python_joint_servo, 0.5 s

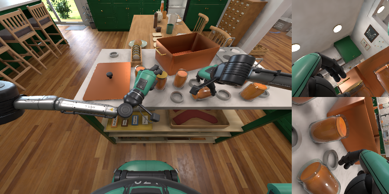R joints 102 75 -99 134 40 -79 42, 474 -286 84, 11 -49 -87, 97 24 -1, 84, tips 15 -3 124, 24 96 126, 6 96 125, -10 40 66, -21 39 59. L joints 83 40 -107 124 -44 -63 111, 498 -52 116, 76 -44 -48, -42 24 -88, 28, tips 15 -25 125, 24 -68 126, 6 -68 125, -10 -40 66, -21 -39 59. Torso joints 215. Base. Head 0 43. Camera 150 0 416, 61 0 -79, 0 -100 0
right.servo_j([1.782, 1.301, -1.725, 2.335, 0.704, -1.378, 0.735])
right.gripper.move(0.084)
right.move_thumb(0.015, -0.003, 0.124)
right.move_index(0.024, 0.096, 0.126)
right.move_middle(0.006, 0.096, 0.125)
right.move_ring(-0.010, 0.040, 0.066)
right.move_little(-0.021, 0.039, 0.059)
left.servo_j([1.457, 0.694, -1.875, 2.167, -0.764, -1.106, 1.946])
left.gripper.move(0.028)
left.move_thumb(0.015, -0.025, 0.125)
left.move_index(0.024, -0.068, 0.126)
left.move_middle(0.006, -0.068, 0.125)
left.move_ring(-0.010, -0.040, 0.066)
left.move_little(-0.021, -0.039, 0.059)
torso.move(0.215)
base.move(0.000, 0.000, 0.000)
head.move(0.002, 0.752)

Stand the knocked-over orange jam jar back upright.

right.servo_j([1.690, 1.291, -1.771, 2.308, 0.584, -1.317, 0.793])
right.gripper.move(0.075)
right.move_thumb(0.015, 0.002, 0.124)
right.move_index(0.024, 0.092, 0.126)
right.move_middle(0.006, 0.091, 0.125)
right.move_ring(-0.010, 0.040, 0.065)
left.move_thumb(0.015, -0.026, 0.125)
left.move_index(0.024, -0.067, 0.126)
left.move_ring(-0.010, -0.040, 0.065)
left.move_little(-0.021, -0.039, 0.060)
